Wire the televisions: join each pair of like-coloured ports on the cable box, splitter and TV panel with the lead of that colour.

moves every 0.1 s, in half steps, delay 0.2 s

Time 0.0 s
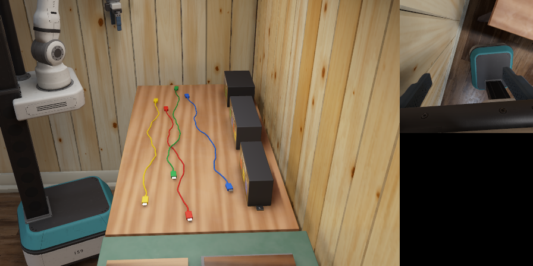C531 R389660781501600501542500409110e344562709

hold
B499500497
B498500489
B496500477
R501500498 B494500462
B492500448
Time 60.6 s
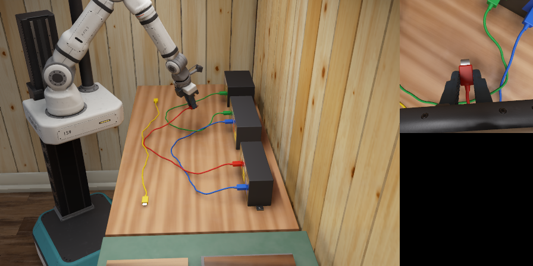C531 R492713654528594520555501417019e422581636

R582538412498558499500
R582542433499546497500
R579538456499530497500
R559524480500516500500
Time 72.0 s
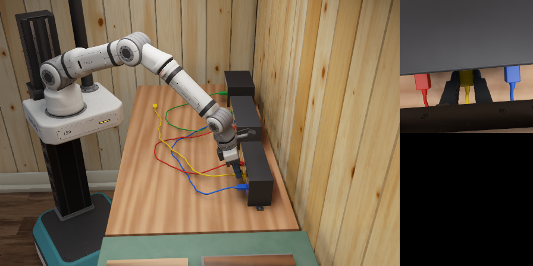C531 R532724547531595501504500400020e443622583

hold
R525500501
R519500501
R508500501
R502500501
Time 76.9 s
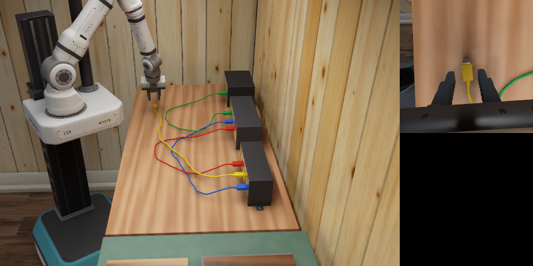C531 R442725701496594534599500512034e415584662

R500534500499500502500
R500522500
R501510498
hold
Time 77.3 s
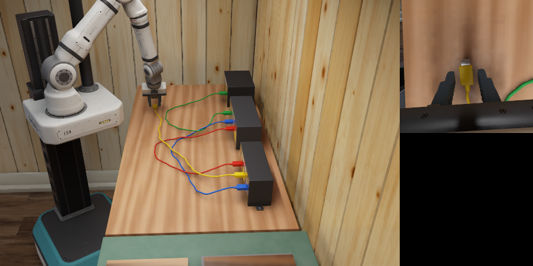C531 R442734701495594534599501513034e421591666

R500500500
R500500500500500500465
hold
R500500500
hold
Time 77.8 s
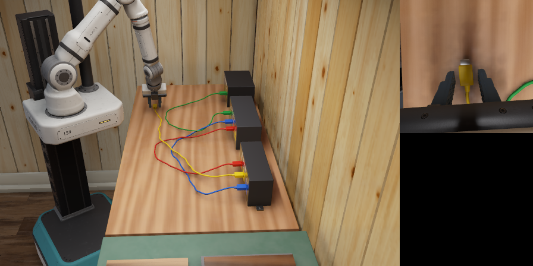C531 R442734701495594534599501513034e422591666

hold
hold
hold
hold
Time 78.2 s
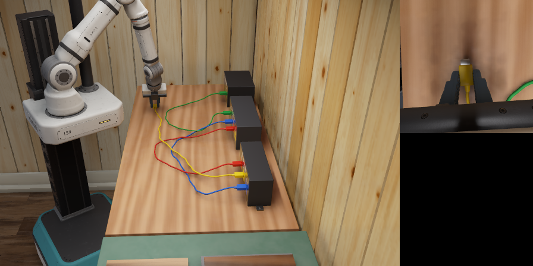C531 R442734701495594534599501513019e422591666

R500480500
R503456499501502498500
R515426484501514498500
R531408465500526500500
R554420439499540502500
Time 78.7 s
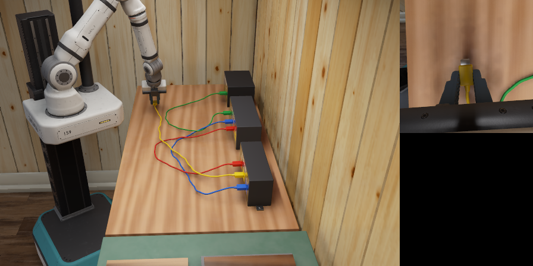C531 R443728701496594534599500511019e419587664

R572444419499550502500
R583470408500554500500
R586486400498556499500
R587498399498556499500
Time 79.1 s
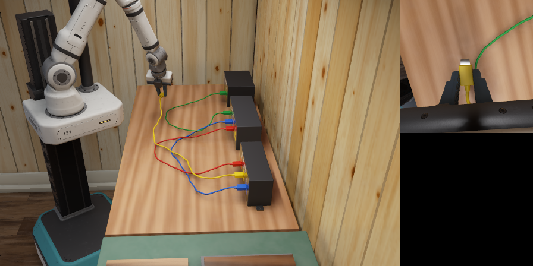C531 R456712686506594534598501479019e411576650

R587504399498556499500
R587506399498554499500
R587506399498554499500
R586508396500556500500
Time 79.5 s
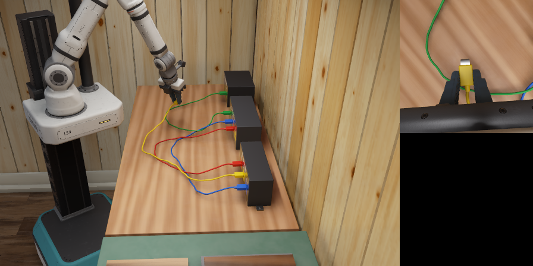C531 R474711663520594528581501441019e415577638

R586508396500556500500
R586512396498556499500
R585518398498556499500
R583530402498554499500
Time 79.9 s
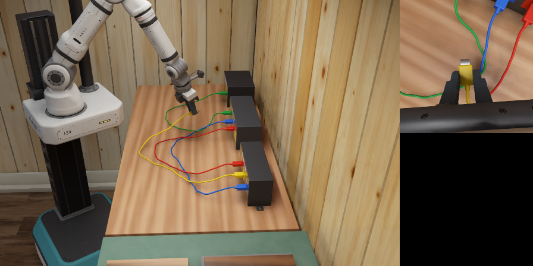C531 R493713640529594518550501413019e422581629

R581540407498552499500
R581542429500540500500
R578538453500528500500
R561528476498514499500
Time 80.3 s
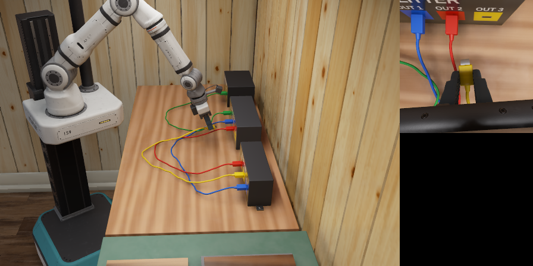C531 R510719619533594505513501401019e432590621

R541514494499504497500
R518504503
R505502504500500500500
hold
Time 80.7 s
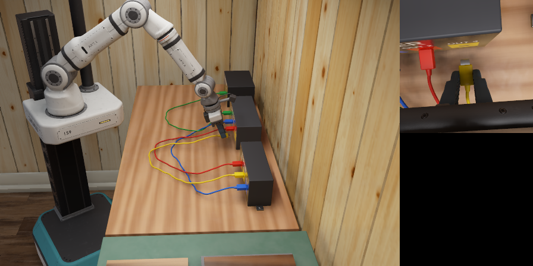C531 R522724614534594502504501400019e440599618

hold
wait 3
R511500498
R523500496
R524500499
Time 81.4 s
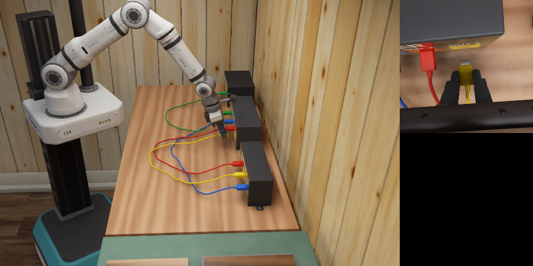C531 R522724615534594502504501400019e441600619

R521500502
R521498502
R521500502
R525500501
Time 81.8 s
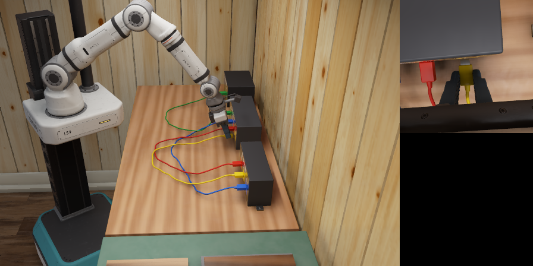C531 R527724614534594502504501400019e443603619

R525500501
R527500502
hold
hold
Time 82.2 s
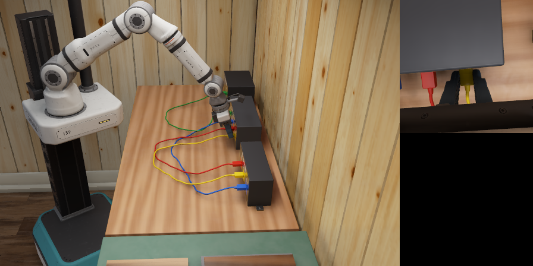C531 R529724614532595502504501400020e444605619

hold
R514500501
R504500500
R502498501
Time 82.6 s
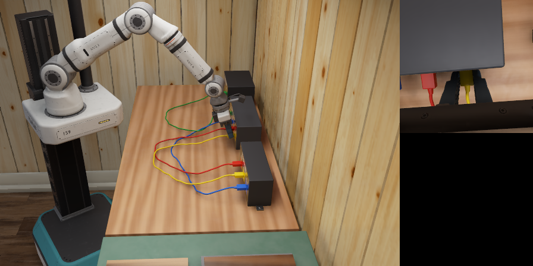C531 R529724614531595502504501400019e445605619

R502498501500500496515
hold
hold
hold
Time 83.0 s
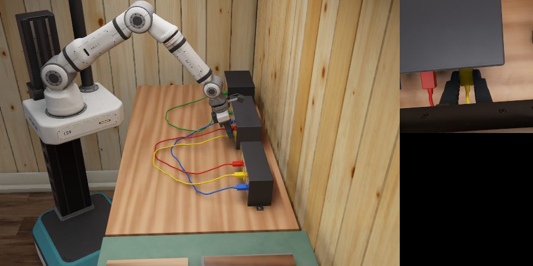C531 R529724614534594502504500400024e444604619

hold
hold
R498498499
R496486499
R489468502
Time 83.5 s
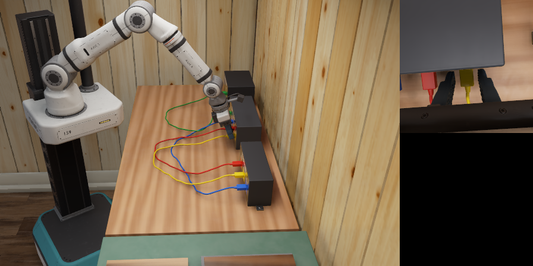C531 R529724614534594502504500400034e444604619

R475444516
R463428535
R453432559
R445446580
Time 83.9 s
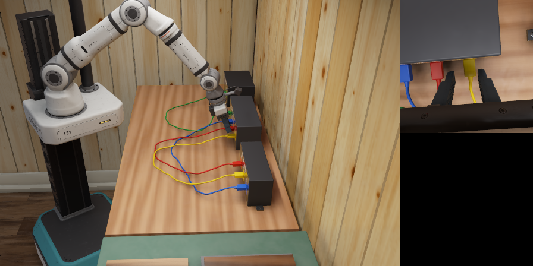C531 R526715617534594502504500400034e440598620

R444456590
R445460592
R447462593
R447464591
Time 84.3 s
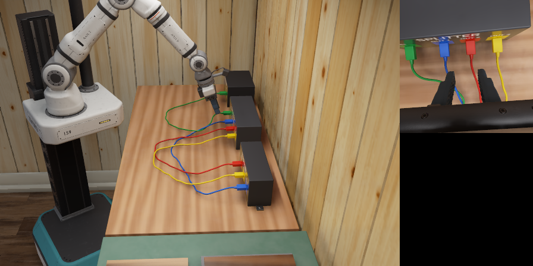C531 R514703634534594502504500400034e428586628

R454468581
R461472566
R472482545
R483488528
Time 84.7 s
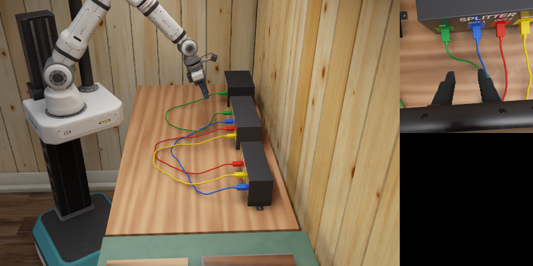C531 R503696653534594501504500400034e418578637

hold
R499498504
hold
hold
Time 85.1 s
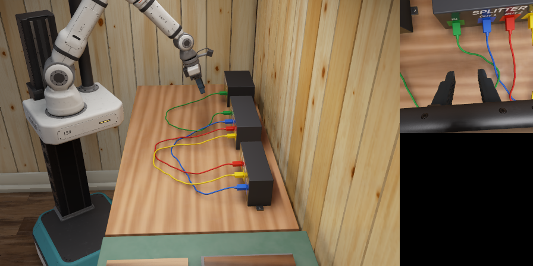C531 R500694658534594502504500400034e414576640

hold
hold
hold
hold
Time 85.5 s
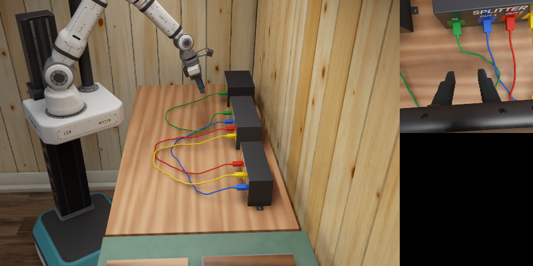C531 R500694658534594502504501400034e414576640

hold
hold
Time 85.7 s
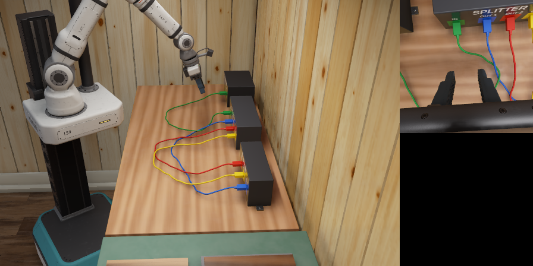C531 R500694658534594502504501400034e414576640

hold
hold
hold
hold
hold
hold
R500500500
done
